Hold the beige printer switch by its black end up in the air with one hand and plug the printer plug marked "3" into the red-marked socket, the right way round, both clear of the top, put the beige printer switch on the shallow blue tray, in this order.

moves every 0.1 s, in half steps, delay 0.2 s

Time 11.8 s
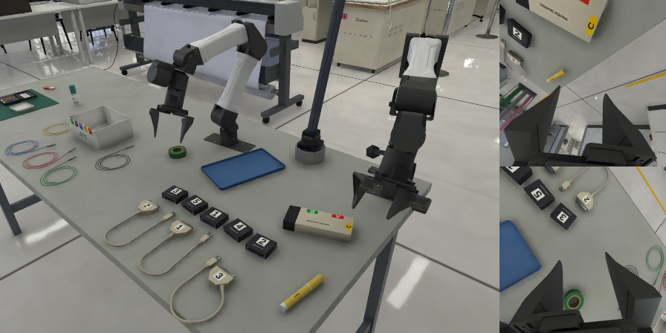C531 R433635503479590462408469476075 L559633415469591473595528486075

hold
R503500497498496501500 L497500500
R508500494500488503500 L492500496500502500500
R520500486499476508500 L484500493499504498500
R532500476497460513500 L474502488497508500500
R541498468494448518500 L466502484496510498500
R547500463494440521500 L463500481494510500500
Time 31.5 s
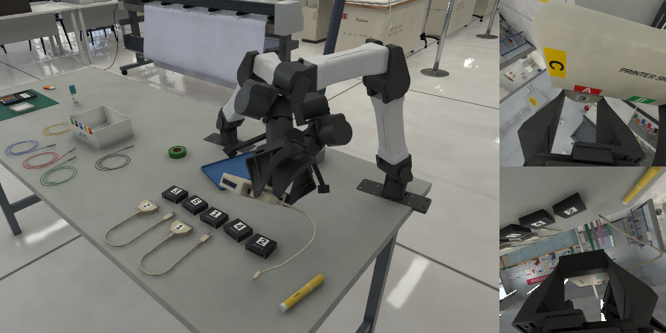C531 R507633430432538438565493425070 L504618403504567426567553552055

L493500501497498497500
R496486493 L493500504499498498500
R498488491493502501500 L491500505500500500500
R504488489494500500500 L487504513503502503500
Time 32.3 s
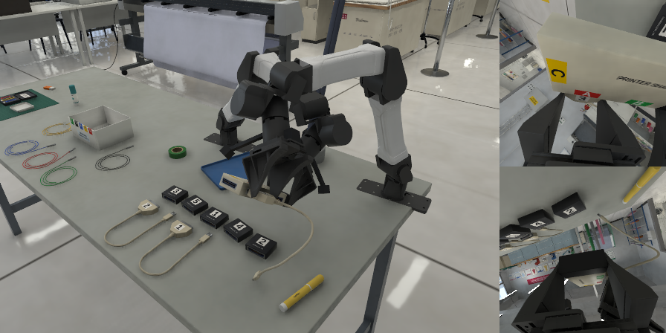C531 R507633429432538437565493425070 L503618404505567426568552552055

hold
hold
R529486476491488492500 L462516539517514511500
R544486468490482488500 L449524558527520514500
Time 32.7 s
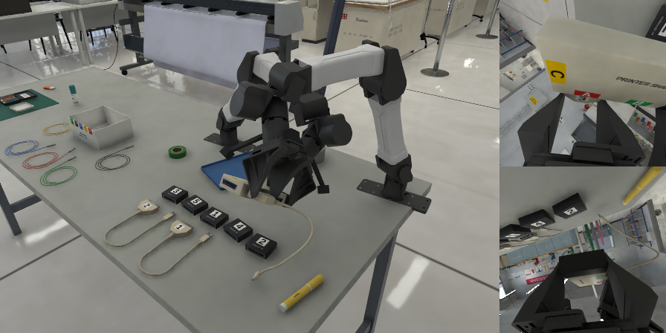C531 R507633430432539437566494425070 L503619404505567426568552552055

R557484462490476485500 L441530576536526514500
R569480455489472481500 L434536589543532517500
R578478450488468479500 L432540599547534518500
R587476448486462478500 L429542609549536519500
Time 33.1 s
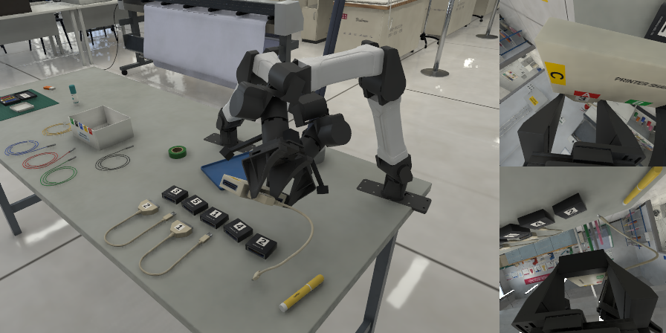C531 R508634430433539437567494426070 L502619405505568427569551552055

R593474443485460476500 L425542615554538520500
R599472438482458473500 L424542621556540521500
R601472436483458470500 L424542621
L424540621
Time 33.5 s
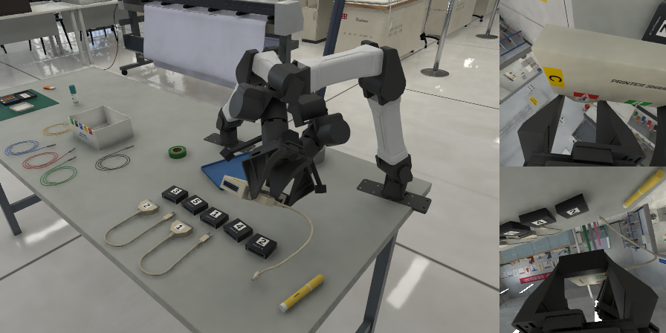C531 R508634430435540436569497428070 L502620406505569427570550552055

R596470437
L426542620
hold
R592470438482464473500 L429542614
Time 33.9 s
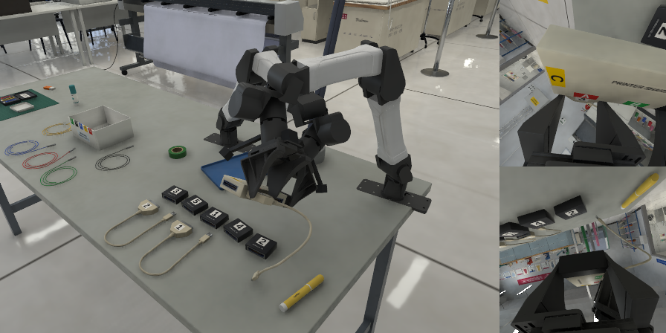C531 R509634430436540435570497429071 L501620407504568427570550551055

R582474445485468476500 L437538600549532519500
R571476448486470478500 L441532586544528518500
R568478451488472479500 L442534583544528518500
L440534584544528518500
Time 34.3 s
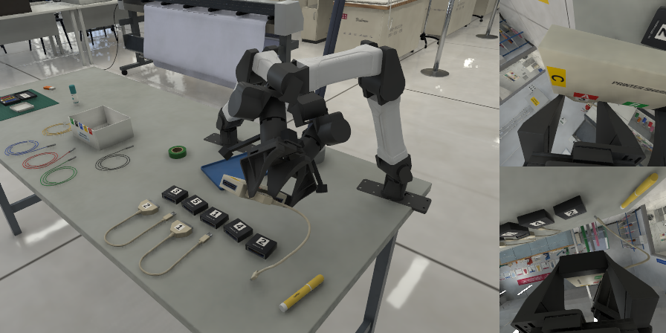C531 R509634430436540435570497429071 L501620407504568427569551551055

R571478451
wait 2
R569478452485472479500
R565478453483474480500 L442534583543528517500
R552480459486478486500 L449526566535522517500
R538480468489484491500 L458518546526516515500
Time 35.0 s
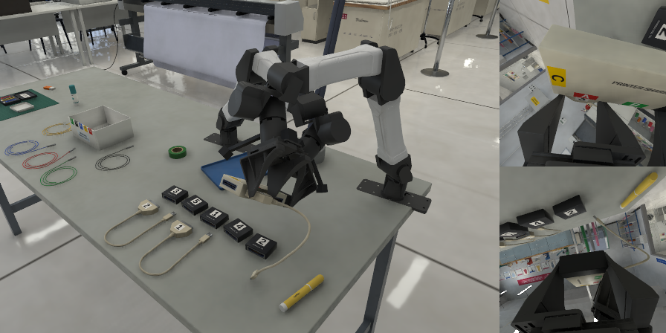C531 R509634430436540434570496429071 L501619407504568427569551551055

R521480475492490496500 L472510526515508511500
R503480485491498502500 L488500505505500506500
R484478493492506509500 L510492487494492500500
R467476501492512515500 L527484473488488495500
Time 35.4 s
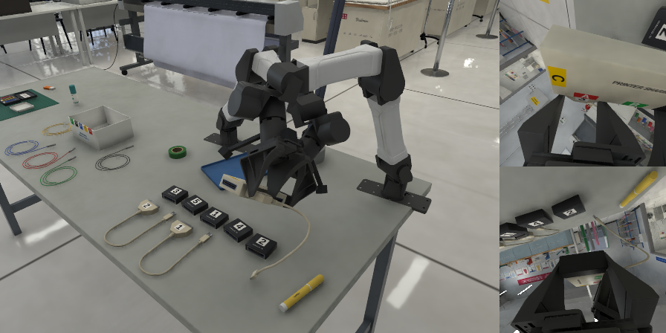C531 R508634430435538434570496429071 L501619406505567426568552551055

R466476503492514515500 L527486473486488493500
L520490480489492493500
R486484502496506508500 L509496492496496495500
R496488498498502504500 L498502501500502497500
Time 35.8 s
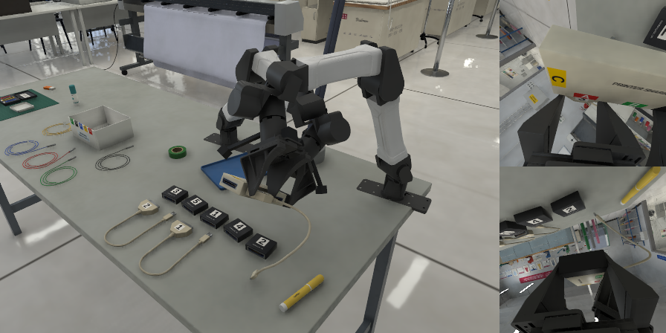C531 R506633429433535435568496427071 L503618404507565425566553553055

R497488497498500504500 L495504504502502499500
R497488497
L498502501500502500500
hold
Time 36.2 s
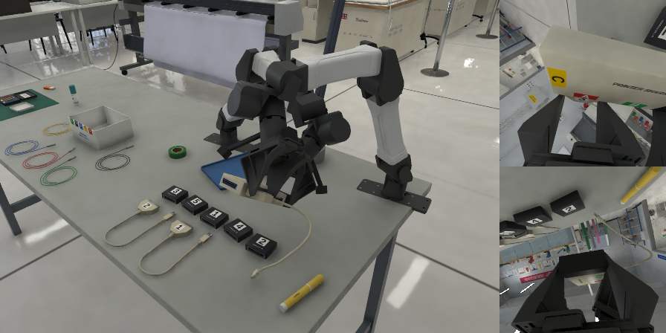C531 R507633429433536435569496427071 L502618404507566425566553553055

hold
L500502500502502499516
hold
hold
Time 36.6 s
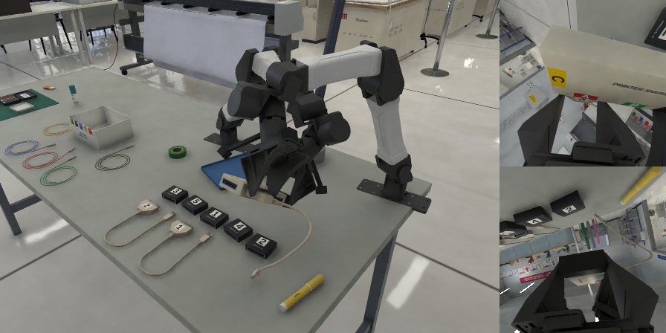C531 R507633429433536435569496427071 L502618404507566425566553553055

hold
hold
hold
L501492502
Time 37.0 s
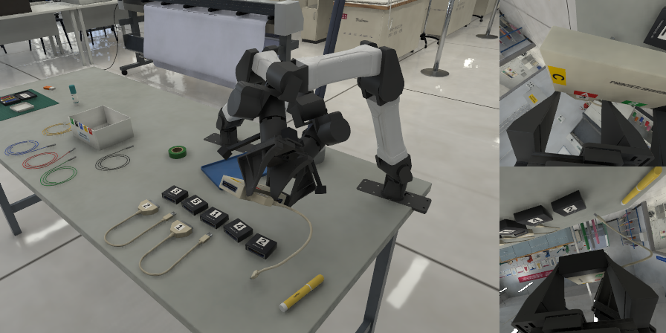C531 R507633429433536435569497428071 L503618404507566425566553553071

L507480502
L512468505
R496486498 L519458507500502500500
R492478506 L524448506497502500500
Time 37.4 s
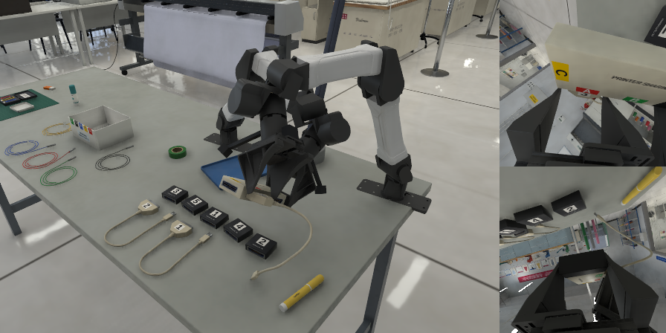C531 R507633429433536435569497428071 L503616404507566425567553553071

R488468520494502500500 L528440502497506500500
R483448545496502498500 L536430496495512497500
R477434572497504497500 L545426494495520494500
R473426596499502493500 L551440496497526487500
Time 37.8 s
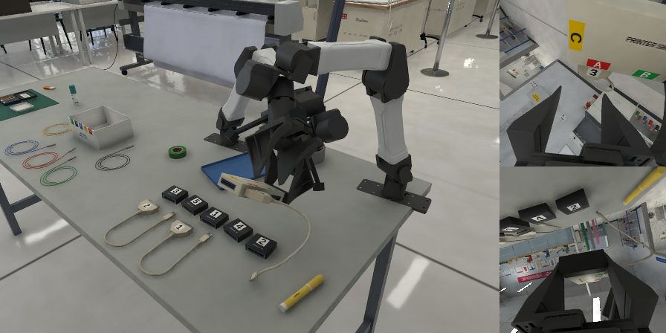C531 R506631432434537435570498428071 L507606405505565424568554550071

R475430610499502490500 L554458499500534482500
R472440620498502488500 L554488502508540475500
R474456624500500487500 L552510503514544470500
R470470629501500486500 L552530506518548469500
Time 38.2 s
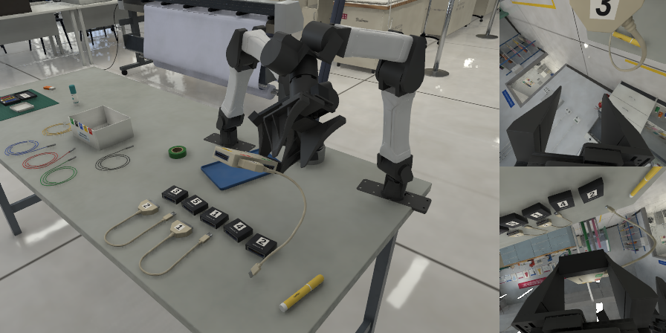C531 R502621450437543436570497429071 L517597404497564423580548536071

R470484629503500485500 L555540509520550470500
R467500629506502485500 L557546512521552472500
R466516625510504487500 L556546513521552475500
R464532622514506486500 L558542516518552477500
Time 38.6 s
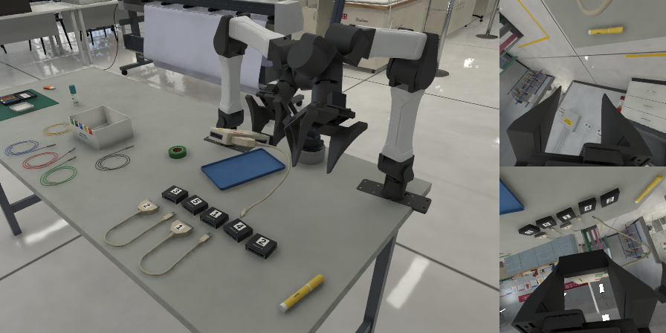C531 R497618475444553437571493430071 L527603405489574434595526514071

R464544616517506486500 L559538518514550483500
R465558610518508487500 L561534517511548485500
R468568605518510487500 L560534515510546487500
R472574597521512488500 L558534514510544487500
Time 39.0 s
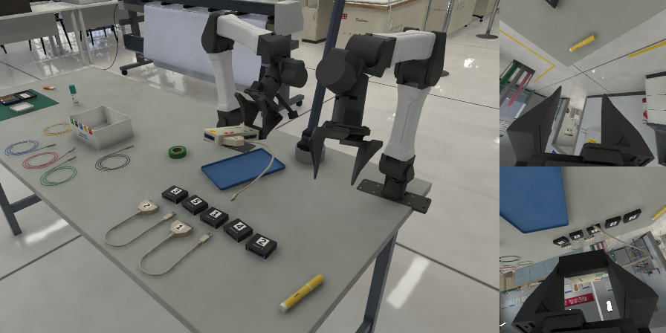C531 R491625498449567446569495428071 L539611409482583447598512485071

R478576589521512488500 L556534513508542488500
R482568572519512492500 L546530511508536491500
R489558556516510494500 L536526509506528492500
R493540535510508497500 L524520506505520496500
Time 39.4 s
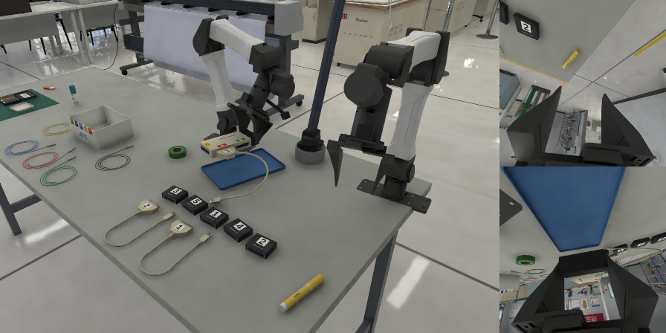C531 R487640517452579461564501423071 L550617411476588459591505459071

R497526518505504496500 L515514506503514497500
R497512505
hold
hold
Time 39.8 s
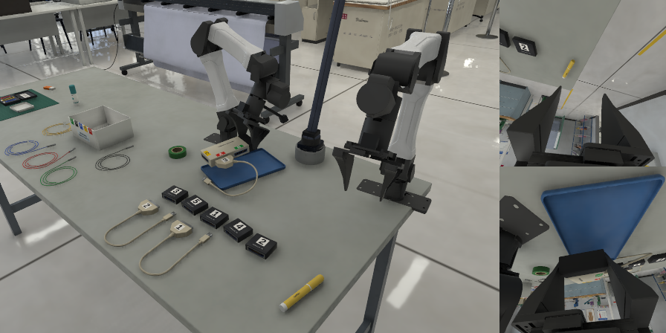C531 R486647524454584471561506421071 L554621413475590465586504449071

hold
R499510490494502505500
R504522483491504508500
R508532475488504510500
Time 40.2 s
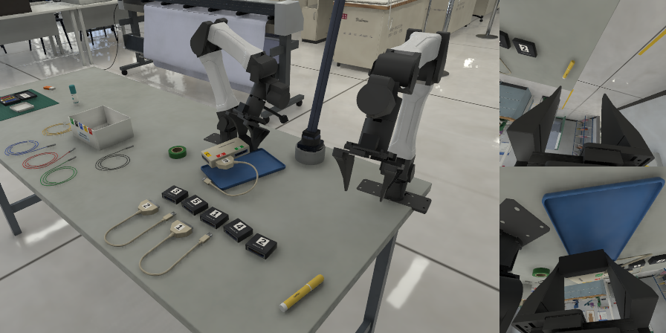C531 R486648524455584470561505421071 L554621413475590465586504449071

R508538469486504512500
R505536472488502510500
R499532480489500509500
R495524488
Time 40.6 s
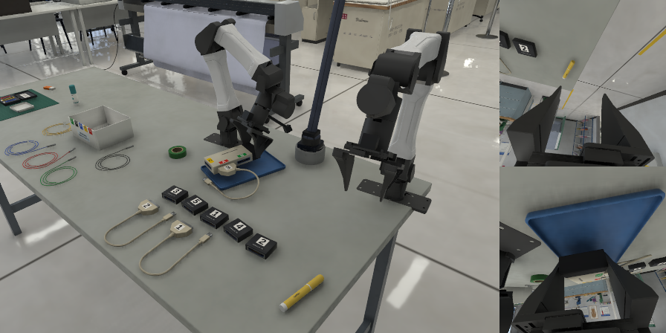C531 R489655521451581468559504419071 L554621413475590465586504449071

R494522492
R491516492
R492512494
R495510497
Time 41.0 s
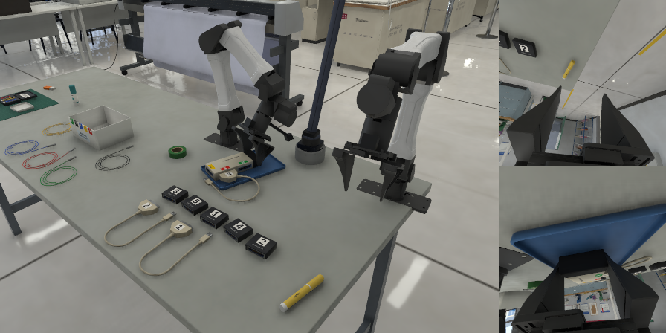C531 R490660520450579466559503419071 L554621413475590465586504449071

hold
hold
R498506494497500503510
hold
hold
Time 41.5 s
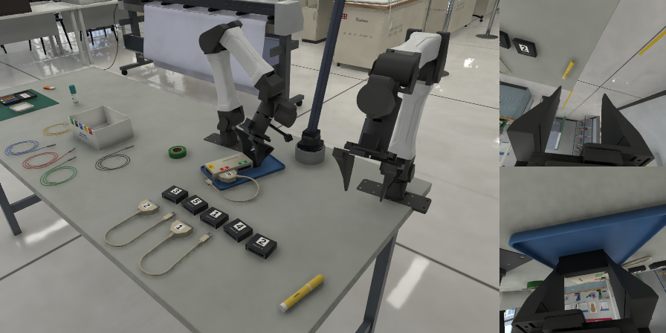C531 R489661520449579466559503419071 L554621413475590465586504449071

hold
R507504499
R507496499
R506484498
R506470498
R503460497
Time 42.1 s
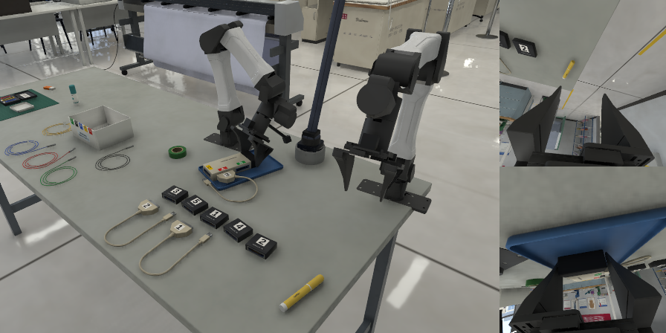C531 R488660519447577465559504420075 L554621413475590465586504449071

R499454498499500496500
R496446495
R491438489499498496500
R488436486497496497500
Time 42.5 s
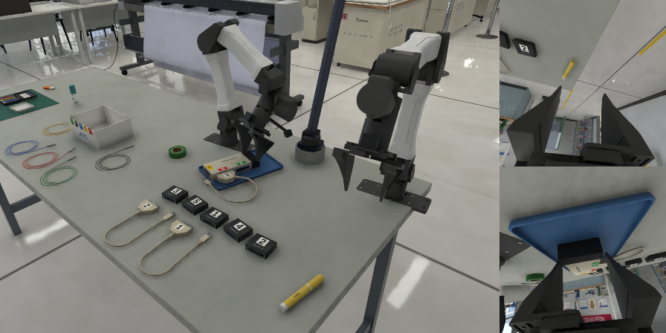C531 R489653518448578464559502419075 L554621413475590465586504449071

R486438486497496497500
R485450489497496500500
R488464492
R491480495498498501500
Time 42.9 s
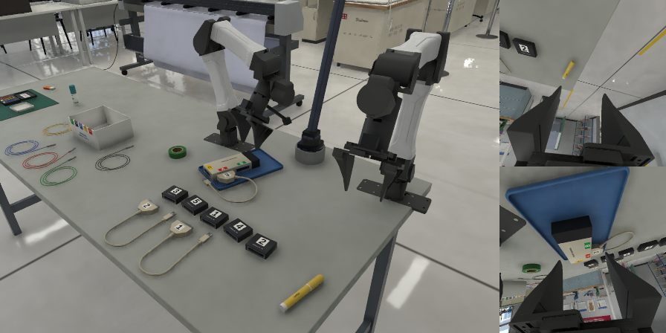C531 R487641516452579462560498420075 L554621413475590465586504449071

hold
hold
hold
hold
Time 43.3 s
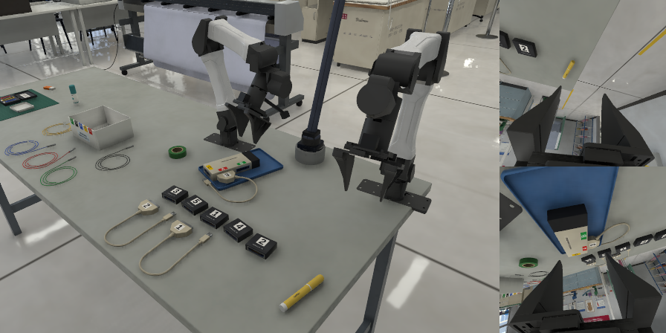C531 R486638515453579461561498421075 L554621413475590465586504449071

hold
hold
hold
hold
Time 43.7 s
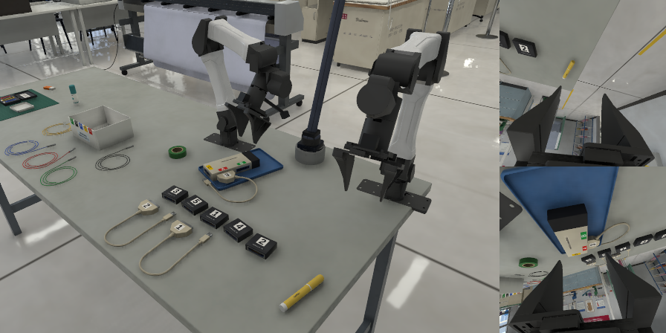C531 R486638515453579461561498421075 L554621413475590465586504449071

hold
hold
hold
hold
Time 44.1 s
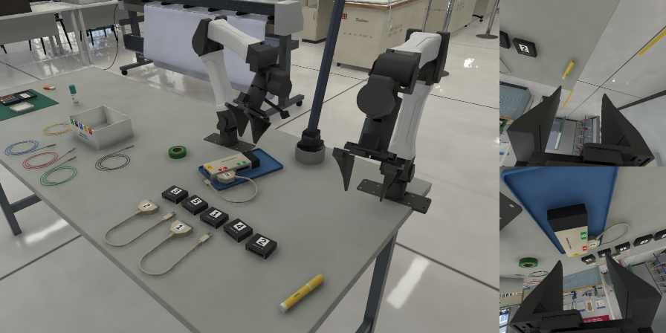C531 R486638515453579461561498421075 L554621413475590465586504449071

done
